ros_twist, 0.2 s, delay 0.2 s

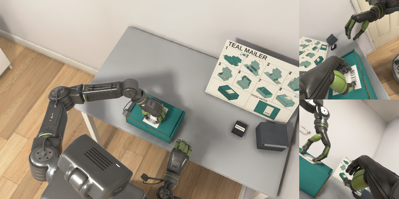R 390 -159 910, 86 7 -50, 50 3 87, 16, tips 15 31 124, 21 62 125, 4 62 125, -12 63 122, -27 65 110. L 459 6 888, -1 0 -100, -13 99 0, 36, tips 15 -22 124, 21 -73 125, 4 -72 125, -12 -74 122, -28 -75 109. Base. Camera -72 -222 2136, 44 20 -88, 44 -90 1

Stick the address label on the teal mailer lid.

right_twist: {linear: {x: -0.002, y: 0.000, z: 0.001}, angular: {x: 0.00, y: 0.00, z: 0.00}}
right_gripper: {position: 0.017}
right_thumb: {thumb_x: 0.000, thumb_y: 0.000, thumb_z: 0.000}
right_index: {index_x: 0.000, index_y: 0.000, index_z: 0.000}
right_middle: {middle_x: 0.000, middle_y: 0.000, middle_z: 0.000}
right_ring: {ring_x: 0.000, ring_y: 0.000, ring_z: 0.000}
right_little: {little_x: 0.000, little_y: 0.000, little_z: 0.000}
left_twist: {linear: {x: 0.001, y: 0.001, z: 0.008}, angular: {x: 0.00, y: 0.00, z: 0.00}}
left_gripper: {position: 0.036}
left_thumb: {thumb_x: 0.000, thumb_y: 0.000, thumb_z: 0.000}
left_index: {index_x: 0.000, index_y: 0.000, index_z: 0.000}
left_middle: {middle_x: 0.000, middle_y: 0.000, middle_z: 0.000}
left_ring: {ring_x: 0.000, ring_y: 0.000, ring_z: 0.000}
left_little: {little_x: 0.000, little_y: 0.000, little_z: 0.000}
cmd_vel: {linear: {x: 0.000, y: 0.000}, angular: {z: 0.00}}
